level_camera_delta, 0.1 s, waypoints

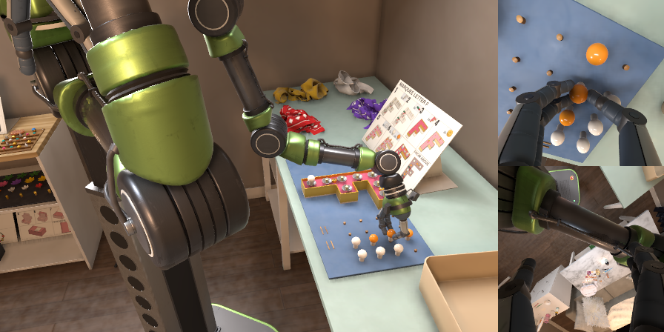R -219 137 430, 0 100 0, 89 0 -45, 126, tips 0 -75 146, 12 74 147, -12 74 147. L 360 888 886, -1 100 3, 41 3 -91, 14, tips 0 15 144, 12 -17 146, -12 -16 146. Base. Camera 1736, -5 56 83, 100 9 0

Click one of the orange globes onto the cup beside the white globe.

R500500500500500500500 L473457548499499501486t500475486i500524489m500524489 B500500500
